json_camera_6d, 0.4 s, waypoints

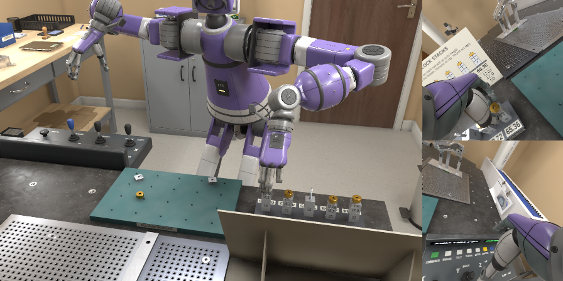R -403 -228 1294, 1 88 48, -73 34 -59, 96, tips 15 -12 123, 21 106 124, 4 106 125, -13 107 122. L 147 112 1005, 1 87 49, 26 -48 84, 27, tips 15 -26 124, 24 -68 125, 7 -68 125, -10 -40 66. Camera 695, -1 -87 -48
{"right": {"position": [-0.403, -0.228, 1.294], "rotation": [0.680, 0.346, -0.646, -0.733, 0.335, -0.592], "gripper": 0.096, "thumb": [0.015, -0.012, 0.123], "index": [0.021, 0.106, 0.124], "middle": [0.004, 0.106, 0.125], "ring": [-0.013, 0.107, 0.122]}, "left": {"position": [0.147, 0.112, 1.005], "rotation": [-0.965, -0.120, 0.232, 0.261, -0.476, 0.840], "gripper": 0.027, "thumb": [0.015, -0.026, 0.124], "index": [0.024, -0.068, 0.125], "middle": [0.007, -0.068, 0.125], "ring": [-0.010, -0.040, 0.066]}}

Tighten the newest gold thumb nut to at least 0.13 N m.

{"right": {"position": [-0.403, -0.228, 1.294], "rotation": [0.680, 0.346, -0.646, -0.733, 0.335, -0.592], "gripper": 0.096, "thumb": [0.015, -0.012, 0.123], "index": [0.021, 0.106, 0.124], "middle": [0.004, 0.106, 0.125], "ring": [-0.013, 0.107, 0.122]}, "left": {"position": [0.146, 0.111, 1.004], "rotation": [-0.831, 0.278, -0.482, -0.556, -0.404, 0.726], "gripper": 0.027, "thumb": [0.015, -0.026, 0.124], "index": [0.024, -0.068, 0.125], "middle": [0.007, -0.068, 0.125], "ring": [-0.010, -0.040, 0.066]}}
